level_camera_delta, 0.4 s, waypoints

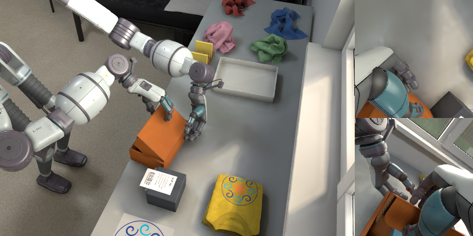R -66 960 866, 22 97 -12, 86 -25 -45, 46, tips 22 24 153, 30 90 155, 6 91 154. L 47 1026 816, -45 18 -88, -24 -97 -7, 30, tips 21 -32 154, 30 -83 154, 6 -83 155. Base. Camera 1830, 0 75 66, 100 0 0

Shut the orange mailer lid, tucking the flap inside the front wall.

R490529505490500480499t500502500i500499500m500499500 L500500500t500500500i500499501m500500500 B500500500
